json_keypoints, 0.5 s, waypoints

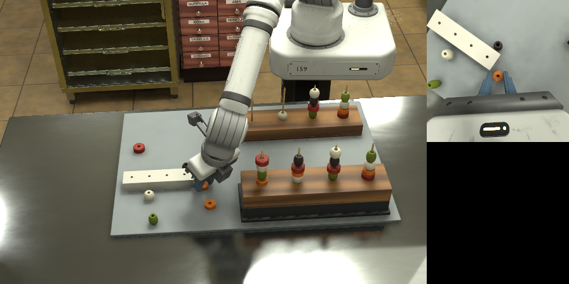R 635 -283 927, -26 -27 -93, -71 70 -1, 23. Camera 1651 -162 1930, -75 -7 -65, -6 100 -4
{"arm": {"points": [666.2, -250.7, 1038.2, 650.8, -298.2, 926.9, 619.9, -267.8, 926.7]}}

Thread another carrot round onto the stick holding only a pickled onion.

{"arm": {"points": [646.7, -235.0, 1070.3, 622.6, -276.2, 959.1, 602.2, -250.9, 958.9]}}
